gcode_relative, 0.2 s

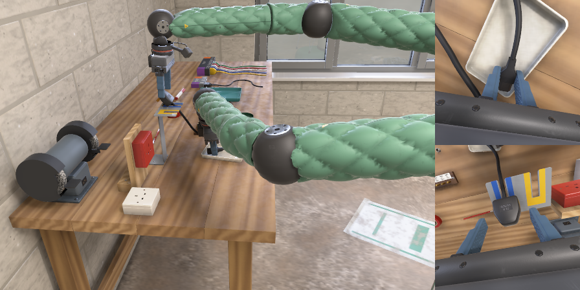R 1065 -167 254, 6 1 -100, -18 98 0, 73. L 913 -204 29, -1 -25 -97, -32 92 -24, 24. Camera 539 866 647, 28 -84 -47, -95 -30 -4

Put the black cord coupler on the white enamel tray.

T1 G91 G1 X4.6 Y-9.2 Z24.2
T2 G91 G1 X0.0 Y0.1 Z0.0 A0.0 B0.0 C0.0 S0.0
